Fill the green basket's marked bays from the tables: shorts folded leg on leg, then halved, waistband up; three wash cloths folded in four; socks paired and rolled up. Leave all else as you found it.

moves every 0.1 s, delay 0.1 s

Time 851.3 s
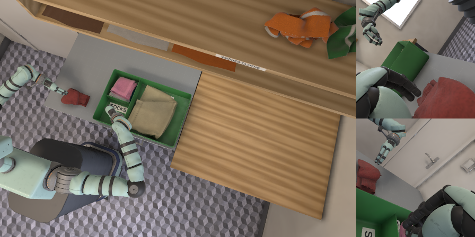C577 R405775323482595525443469576000t510536602i518541605m503542606e446746226 L318804362528596495416526547040t513485605i518433605m504430605e231783334

L499511500500500501500
L499511500
L499510499500500500500
L500510499
L500510499
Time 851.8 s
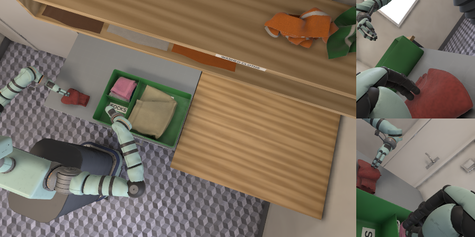C577 R405775323482595525443469576000t509536603i518541605m503542606e446746226 L317811363527596495415526547052t513493605i518428605m504428605e232786332

L500510498
L501510498e506508495
L501508499e506508496
L500504499
hold
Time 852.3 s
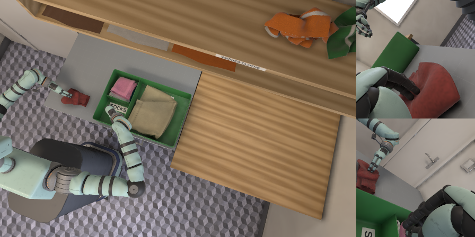C577 R405775323482595525443469576000t509536603i518541605m503542606e446746226 L318817362527596495415526546053t513493605i518428605m504428605e234789330

hold
Rt500501499
hold
hold
hold
hold
Li500499500
Rt500502500 Lm499500501
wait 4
Lm501500500
hold
L500499499t500497500i500503500m500504500
L501499499t500492500i500508500m500509500
L501500498499500499500t500489500i500511500m500512500
